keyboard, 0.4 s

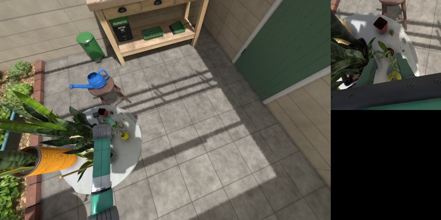R -391 713 183, -41 81 42, 71 0 70, 44. Camera 1521, 0 93 36, 100 0 0

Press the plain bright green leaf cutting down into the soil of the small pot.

> a3 r1 w3
